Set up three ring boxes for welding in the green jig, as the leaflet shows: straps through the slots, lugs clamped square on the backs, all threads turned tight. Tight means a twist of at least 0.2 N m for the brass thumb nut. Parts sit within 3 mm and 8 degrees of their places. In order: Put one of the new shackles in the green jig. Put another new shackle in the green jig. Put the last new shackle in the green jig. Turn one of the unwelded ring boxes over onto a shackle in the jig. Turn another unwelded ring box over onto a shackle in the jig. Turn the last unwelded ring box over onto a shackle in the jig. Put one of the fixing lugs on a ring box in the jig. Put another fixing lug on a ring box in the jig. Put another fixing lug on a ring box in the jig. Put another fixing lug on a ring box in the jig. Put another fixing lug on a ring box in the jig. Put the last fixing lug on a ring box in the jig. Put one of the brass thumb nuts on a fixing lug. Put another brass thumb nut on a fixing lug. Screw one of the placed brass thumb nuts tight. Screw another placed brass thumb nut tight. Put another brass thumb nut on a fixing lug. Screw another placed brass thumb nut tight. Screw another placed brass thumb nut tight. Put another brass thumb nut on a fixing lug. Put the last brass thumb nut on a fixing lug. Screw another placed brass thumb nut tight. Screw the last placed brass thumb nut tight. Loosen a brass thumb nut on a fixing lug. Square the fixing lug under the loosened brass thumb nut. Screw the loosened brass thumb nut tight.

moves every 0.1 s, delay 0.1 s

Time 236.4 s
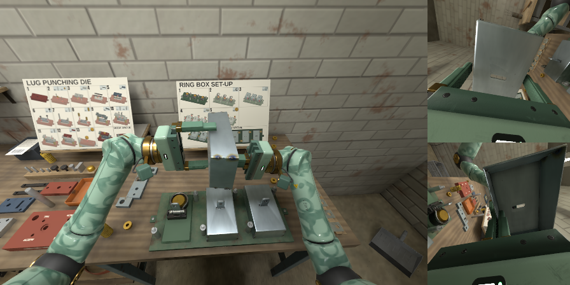C541 R505571316400493494507400501002e573612258 L504558315600499507501600500110e417603264

L500500499500500501460
L500499499500500500460
L500499499500500500490
L500499499500500500490
L500500499500500500490
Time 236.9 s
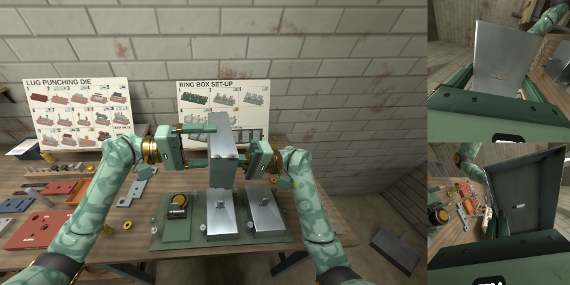C541 R505571316400493494507400501002e574612258 L504558315600500508500600500100e417603264

hold
hold
L500499499
hold
hold
R500499499500500500516
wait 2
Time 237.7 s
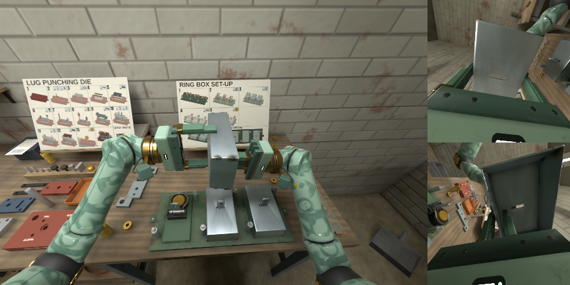C541 R505571316400493494507400501018e574612258 L504558315600500507500600500100e417603264

hold
R506501500
R518502500
R533503501500500499500e523496497
R546504503500500497500e532492497
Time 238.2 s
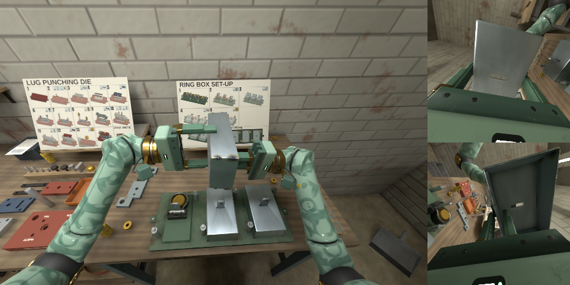C541 R509572316400493494507400501018e577612258 L504558315600500507500600500100e417602264

R548507505501500492500e541486502 L499501499500500502500
R540509508501500484500e544480510 L496506500500500507500
R534510509501500479500e542475516 L491511500499500513500
R531511510501499477500e538472516 L487515500499500518500
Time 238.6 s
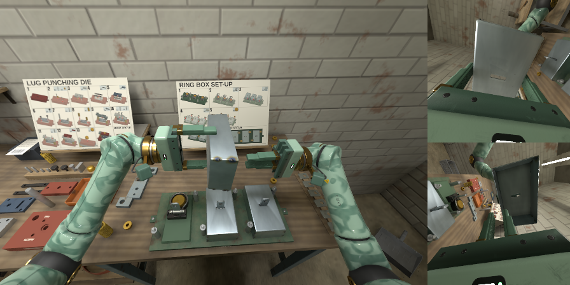C541 R527575318400506495494400500018e592606259 L503560315600505507495600500100e414601265

R531511509502499477500 L485518499499501521500
R531510509502500477500 L485518500499501522500
R532510509501500477500 L485518500499500522500
R533510510501500477500 L483518500499500523500e485473515
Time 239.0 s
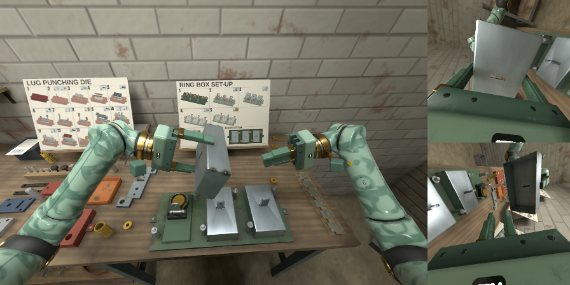C541 R541579323408539495461408498018e608594265 L497568315593536506464593498100e404590271

R533509510502500478500 L482518500499500522500
R533509509502500477500e516472510 L482517500498500522500
R533509509501500477500e512474510 L483516499498501522500
R534508510502500477500e511474509 L482516499499501523500
